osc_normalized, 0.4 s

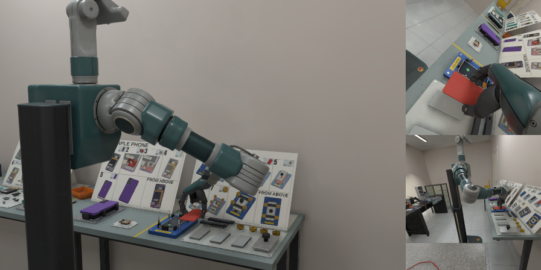R 431 -125 71, 0 0 -100, -9 100 0, 53, tips 15 12 125, 24 80 125, 6 80 125, -10 41 57, -22 41 52. Base. Camera -778 -863 561, 86 50 -14, 50 -87 0

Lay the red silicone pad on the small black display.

[0.025, 0.461, -0.085, 0.000, 0.000, 0.000, 0.20, 0.000, 0.000, 0.000, 0.000, 0.000, 0.000, 0.000, 0.000, 0.000, -0.006, 0.011, -0.003, 0.000, 0.000, 0.000, 0.000, 0.000, 0.000]
